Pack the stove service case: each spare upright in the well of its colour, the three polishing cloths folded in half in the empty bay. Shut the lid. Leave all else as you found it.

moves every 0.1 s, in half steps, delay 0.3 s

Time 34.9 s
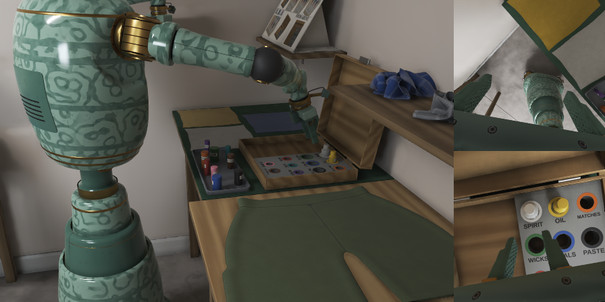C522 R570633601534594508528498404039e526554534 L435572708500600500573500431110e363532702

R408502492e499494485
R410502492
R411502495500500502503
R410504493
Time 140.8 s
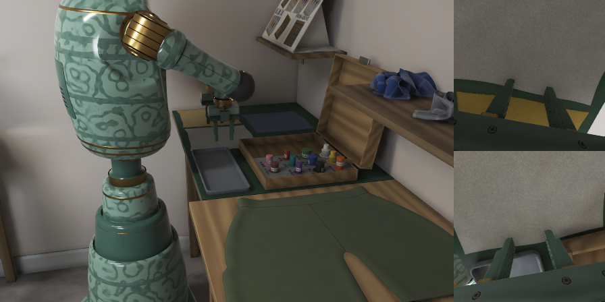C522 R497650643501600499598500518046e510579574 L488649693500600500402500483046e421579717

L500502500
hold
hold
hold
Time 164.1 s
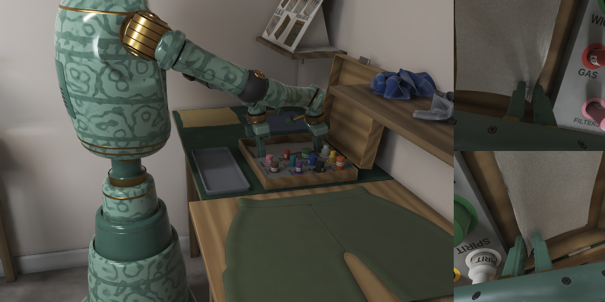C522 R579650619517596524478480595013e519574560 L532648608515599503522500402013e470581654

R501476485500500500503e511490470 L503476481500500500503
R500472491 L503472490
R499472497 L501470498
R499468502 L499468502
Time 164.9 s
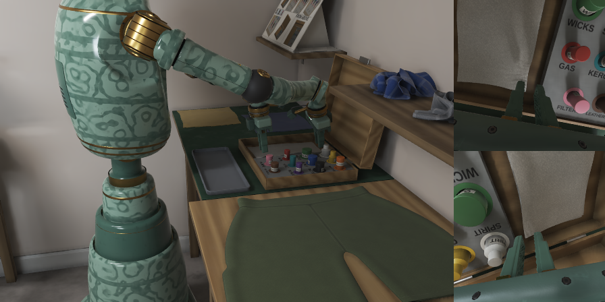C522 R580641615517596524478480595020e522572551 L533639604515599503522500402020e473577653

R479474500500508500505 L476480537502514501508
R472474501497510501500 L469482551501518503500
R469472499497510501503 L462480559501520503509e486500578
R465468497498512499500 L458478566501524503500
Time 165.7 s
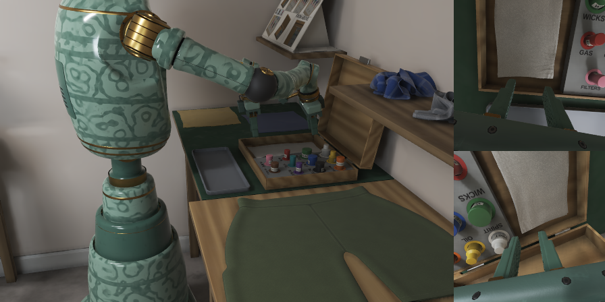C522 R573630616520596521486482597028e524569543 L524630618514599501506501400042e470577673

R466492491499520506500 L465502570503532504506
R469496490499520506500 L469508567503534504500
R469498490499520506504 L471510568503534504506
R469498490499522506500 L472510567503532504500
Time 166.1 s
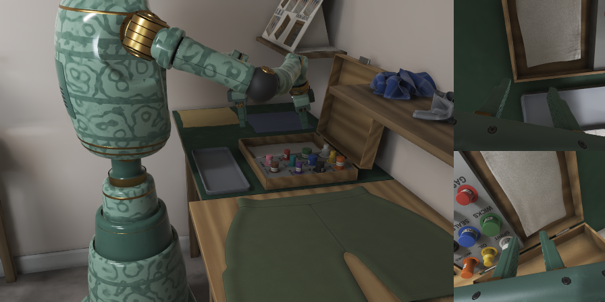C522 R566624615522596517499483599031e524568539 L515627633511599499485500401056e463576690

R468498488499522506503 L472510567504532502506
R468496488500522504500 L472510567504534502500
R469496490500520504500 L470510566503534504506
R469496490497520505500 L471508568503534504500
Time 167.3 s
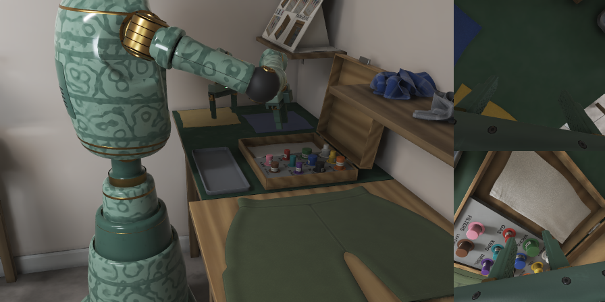C522 R546622608517598506546487588039e524566533 L497633675504600498422502437092e433574716

R475498491498516504503 L472510567503532504506
R477498492500516504500 L473510565503532504500
R479498493500514504500 L474512558502530501500
R481498492498514504500 L478522554502520501500
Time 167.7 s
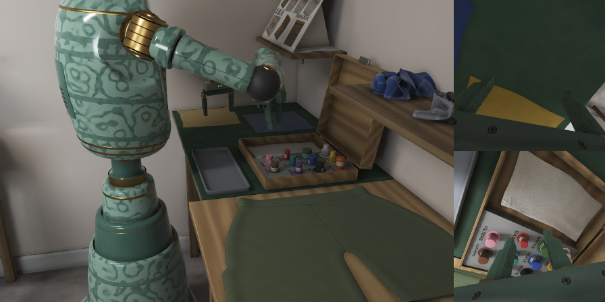C522 R540622606514599503558489581043e525565533 L491635690502600499409501458103e424572721

R480498494499512502500 L482532547502510501500
R482498495501510503500 L488538536
R487498495501510503500 L490540527
R487498495499508502500 L493538517
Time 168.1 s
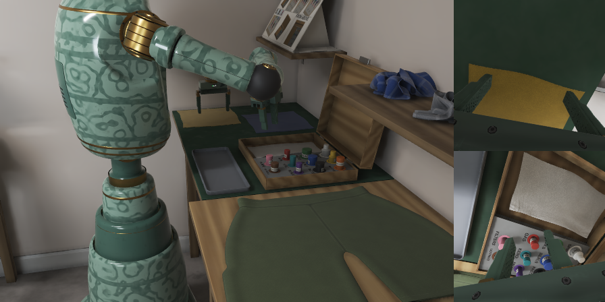C522 R535622605512599500568491573044e525564532 L486640704500600500402500478109e416571723

R488498496499506502500 L494534511
R490498497499506502500 L497528505
R492498498499506502500 L499522502
L500512500
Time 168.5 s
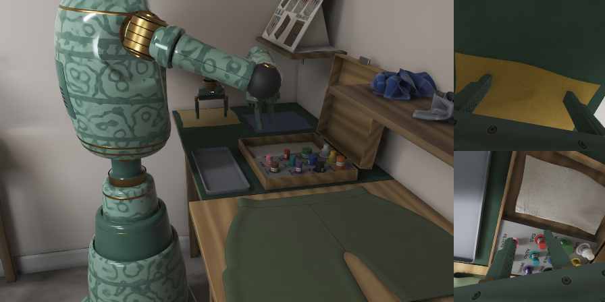C522 R533621604511599500572492568044e525564531 L484647709500600500402500479109e415573722

R498500499
hold
L498500499
hold
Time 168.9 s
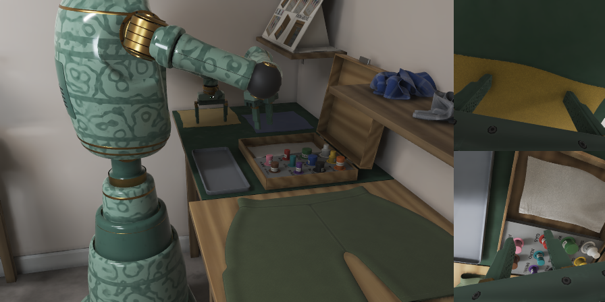C522 R531621604510599499575493566044e525563531 L484652710500600500402500479109e415575721

hold
L500502500
L500504500
L501504498
L498504499
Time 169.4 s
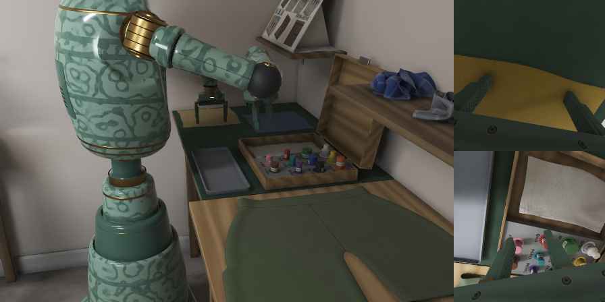C522 R531621604510599499575493566044e525563531 L484652710500600500402501479109e415575721

L498504499
hold
L500504500
hold
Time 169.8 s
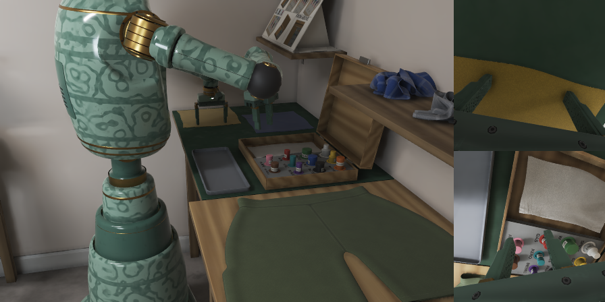C522 R531621603510599499575493566044e525563531 L484653710500600500402501479109e415575721

L501504498
L503504490
L505504478
L510504464
L512504452
L515504447
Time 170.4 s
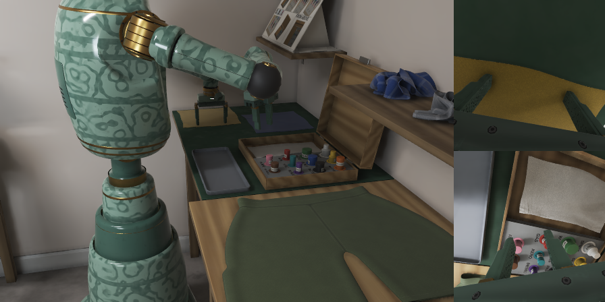C522 R531621604510599499575493566044e525563531 L484654709500600501402501479109e416576721

L514502444
L514504444
L513504446
L514504444
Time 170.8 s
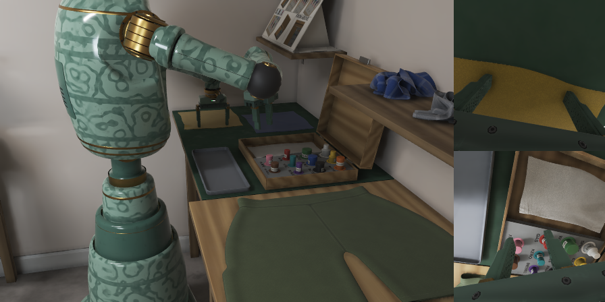C522 R531621604510599499575493566044e525564531 L486654702500600501402500479109e418578719

L514504444
L515504442
L515504442
L514504444
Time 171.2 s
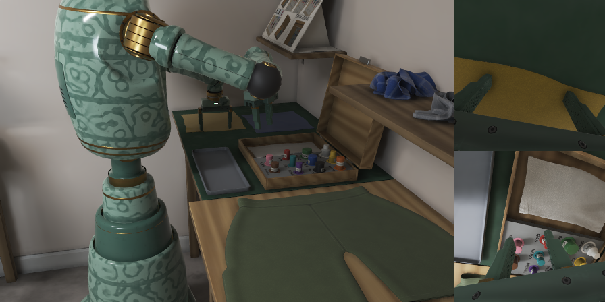C522 R531621604510599499575493566044e525563531 L489653690500600501402500479109e424581715

L514502444
L514502444
L514504444
L514504444
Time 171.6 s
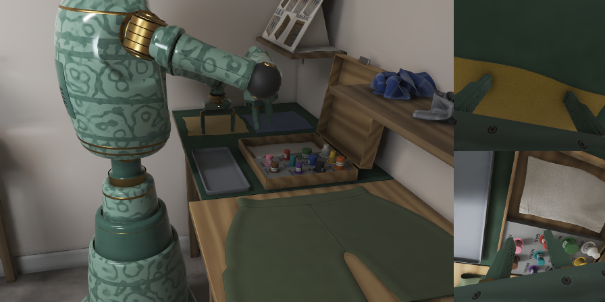C522 R531621604510599499575493566044e525563531 L492653681500600501402500479109e428583713

L514502444
L514502444
L513504446
L513502446
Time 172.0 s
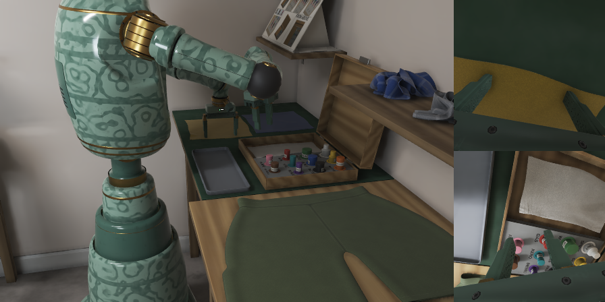C522 R531621604510599499575493566044e525563531 L495653670500600501402500479109e434586708

L513502446
L512502452498498499500
L511502458
L507502465
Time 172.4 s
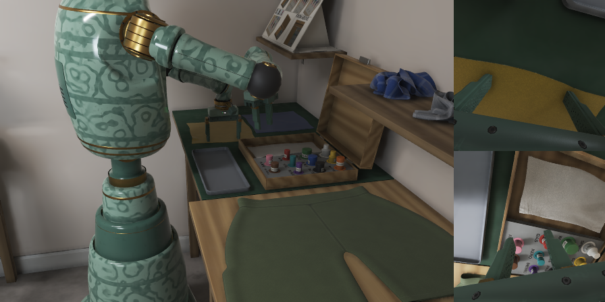C522 R531621604510599499575493566044e525563531 L497653659500600501402500479109e439588702

L505502473
L501502485
hold
hold
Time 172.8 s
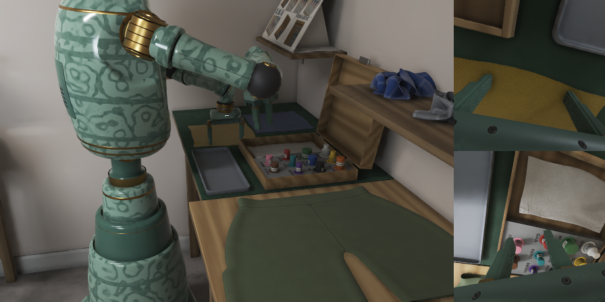C522 R531621604510599499575493566044e525563531 L500653651500600501402501479109e444589697

R490504515502506501500 L499486497
R477510531501510503500 L499470502
R470514545501514503500 L495464518
R465516554501516503500 L491466534500500500491
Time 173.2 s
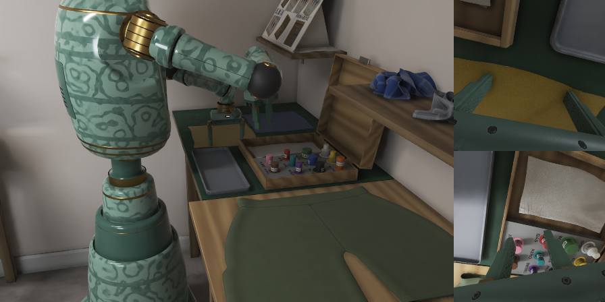C522 R531621604510599499575493566044e525563531 L500653650500600501402501479109e444589697

R459520560501518503500 L489474551
R456522563500520504500 L487486563500502500489
R455522564502520505500 L485494571
R455522564503520504500 L484498573498502499489
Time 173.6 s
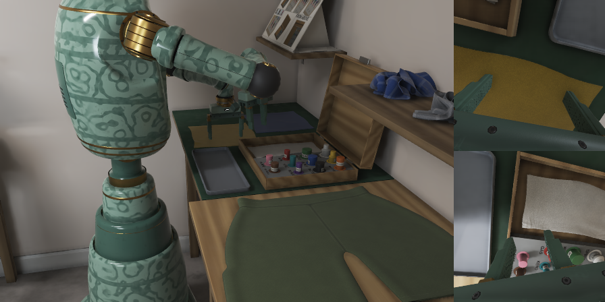C522 R525624612508600499581494558044e525565540 L499647653501600500402501478100e444586701

R455522564503520504500 L487498572
R455522564503520504500 L487498572500502500490
R457522565503522504500 L486500574
R457522565503520504500 L486500574499500502489
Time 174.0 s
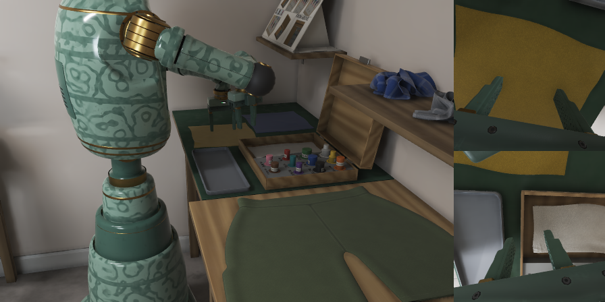C522 R516629626505600498589496546044e523568555 L496645668501600500402501480078e436583709

R457520565503520504500 L486498569
R458522562501520503500 L487498568500502500492
R466530548501516503500 L487500563
R476538533501510503500 L490502553500500500497
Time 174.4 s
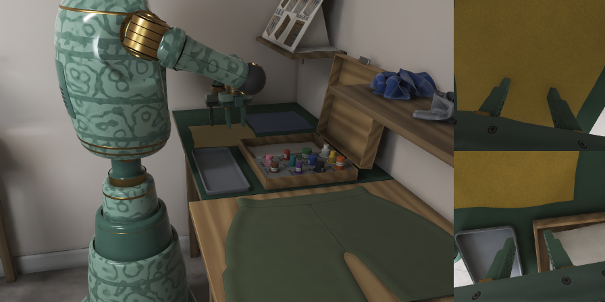C522 R507634640502600499595498532044e517571569 L494645683501600499402500480057e428579715

R489544517 L494510537500500500500
R497548505 L494518524
R501544498503500499500 L496524512
R499538497 L498526504
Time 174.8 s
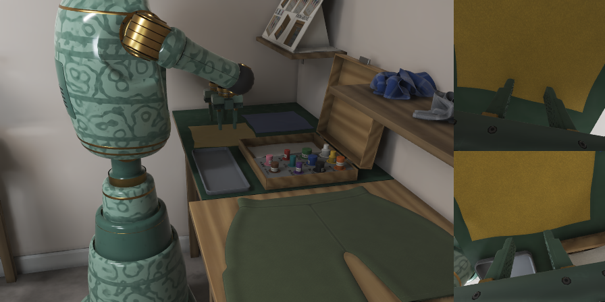C522 R500640650500600498598500520044e510574580 L491645697501600499402500481046e423576719

R499528497 L500522500
R500520500 L498518499
R500510500 L500510500
hold
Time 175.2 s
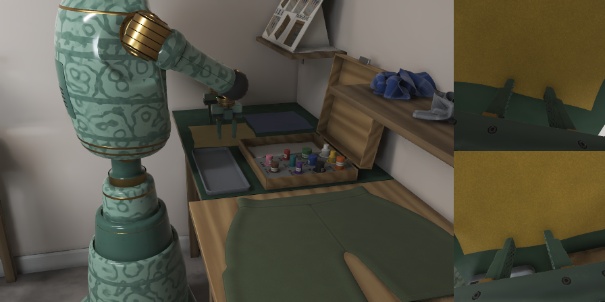C522 R499650651500600499598500520044e506579581 L491650700501600499402500481046e422577719

hold
hold
R500500500 L498500499
R500502500 L498502499
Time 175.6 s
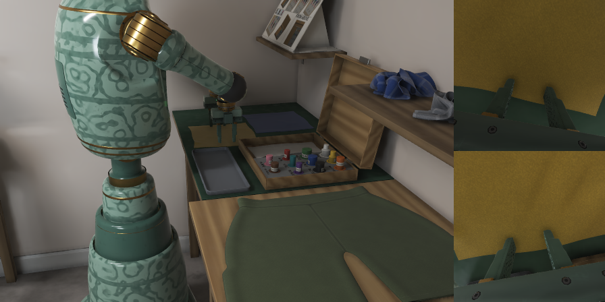C522 R499653651500600499598500520044e505580581 L491653700501600499402500481046e422578718

R498504499 L500504500
R498506499 L500504500
R500506500 L498504499
R500504500 L498506499
R500504500 L498506499
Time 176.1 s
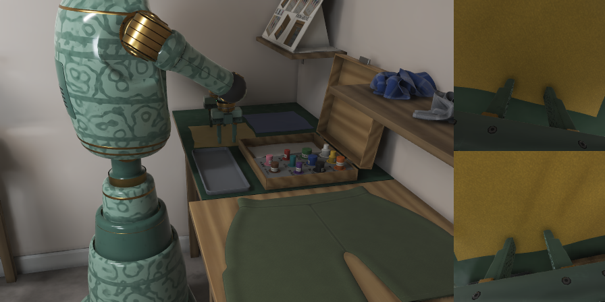C522 R499653651500600499598500520044e505580581 L491653700501600499402500481046e422579718

R500506500
R500506500
R500506500
hold
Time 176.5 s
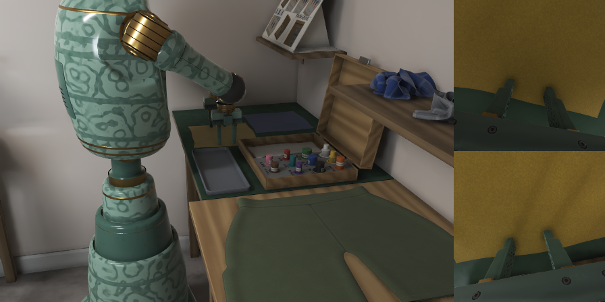C522 R499655651500600499598500520044e504581581 L491653700501600499402501481046e422579717

hold
R500504500500500500496 L498506499500500500494
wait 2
L500504500
R500504500500500500493 L500504500499500502493
hold
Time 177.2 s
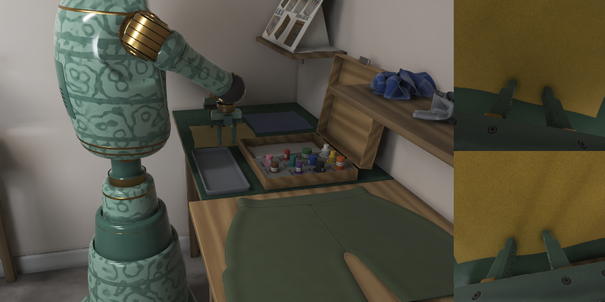C522 R499655651500600499598500520041e504581581 L491653700501600499402501481041e422579717

L500506500
hold
R501504498500500500494 L500504500500500500495
hold
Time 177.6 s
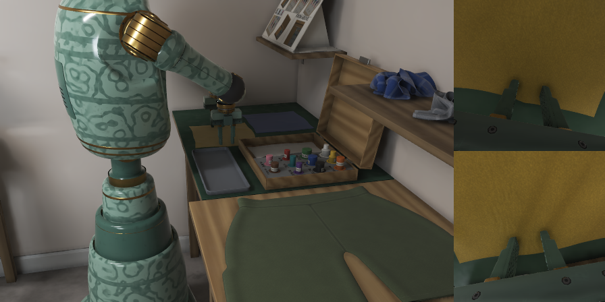C522 R499655651500600499598501520034e504581581 L491653700500600499402500481034e422579717

L498506499
hold
R503506499500500500494 L498504499500500500493
hold
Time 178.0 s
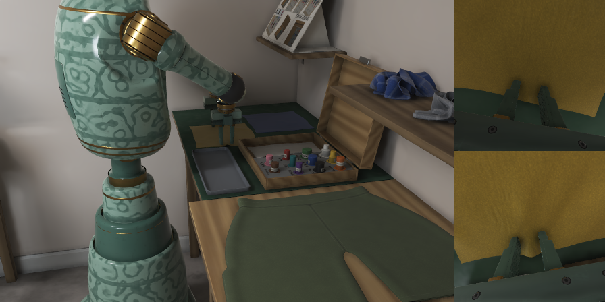C522 R499655651500600499598501520028e504581581 L491653700501600499402500481029e422579717

R501504498 L498506499
hold
R501504498501500498494 L498506499499500502494
hold
hold
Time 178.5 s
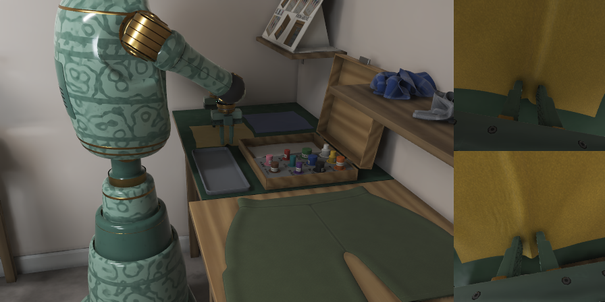C522 R499655651499600499598501520022e504581581 L491653700501600500402501481022e422579717

hold
R501506498500500500494 L498504499500500500494
hold
hold
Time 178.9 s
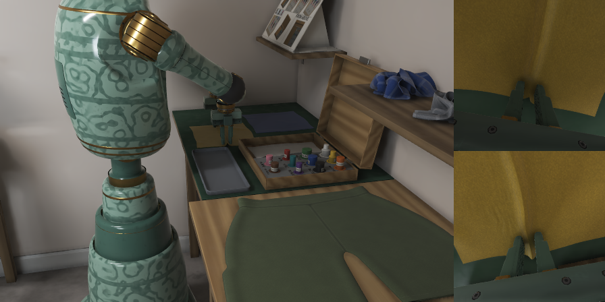C522 R499655651500600500598500520017e504581581 L491653700501600499402500481017e422579717

R503504499 L498506499
R503504499498500499496 L498506499499500502496
hold
R501506498
